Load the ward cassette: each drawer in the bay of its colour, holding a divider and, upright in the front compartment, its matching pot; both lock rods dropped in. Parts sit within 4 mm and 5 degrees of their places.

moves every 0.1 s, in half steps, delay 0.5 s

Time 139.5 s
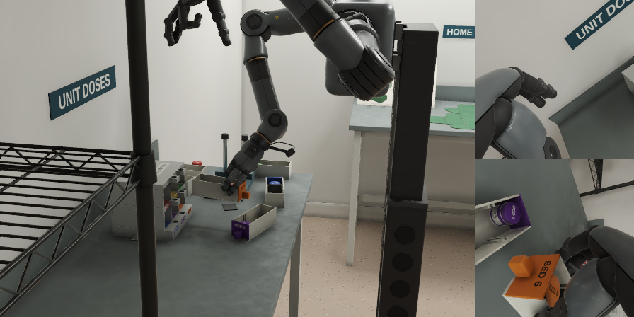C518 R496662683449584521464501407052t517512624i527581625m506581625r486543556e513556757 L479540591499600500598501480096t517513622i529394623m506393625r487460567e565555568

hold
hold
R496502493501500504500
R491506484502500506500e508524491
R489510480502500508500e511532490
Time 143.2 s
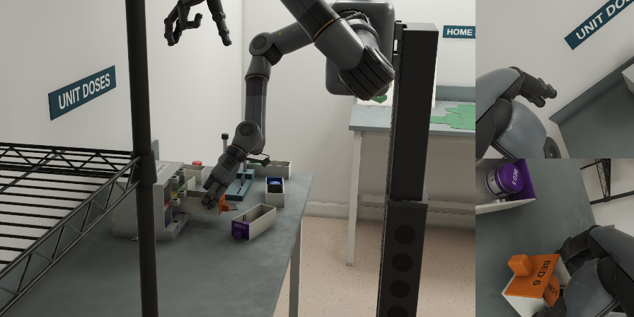C518 R480670683450586513477501403052t518512624i527581625m506580624r486543556e521573770 L479540591499600500598501480096t517513622i529394623m506393625r487460567e566555568

R484500503
hold
hold
hold
Rt501519497i500491499m500490498
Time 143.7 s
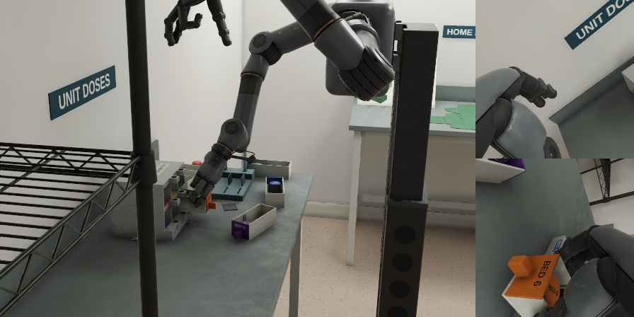C518 R471670686450586510480500402052t517512624i527581625m506580624r486543556e521572770 L479540591499600500598501480096t517513622i529394623m506393625r487460567e565555568

Rt500506500i500497500m500497500
Rt500499500i500501500m500501500
Rt500499500m500501500
Rt500499500i500502500m500502500
Rt500498500i500502500m500502500
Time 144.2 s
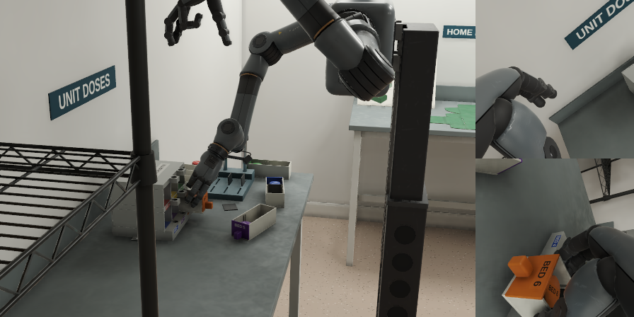C518 R468671687450586511480501402052t517512624i527581625m506580624r486543556e521573770 L479540591499600500598501480096t517513622i529394623m506393625r487460567e565555568

Rt500495500i501506500m500506500r500499502
Rt500493500i501508500m500508500r500498505
Rt500495500r500497506
Rr500498507
R503502501r500499505
R516504499r500500504
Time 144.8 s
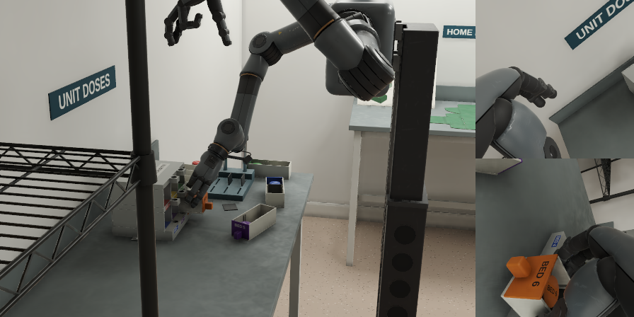C518 R468671687450586511480501402059t517508624i527583625m506583625r486543556e521573770 L479540591499600500598501480096t517513622i529394623m506393625r487460567e565555568

R532504496
R553506493500502500500
R565508492500504500500
R567510493e506508504
R559510495500502500500e506508504
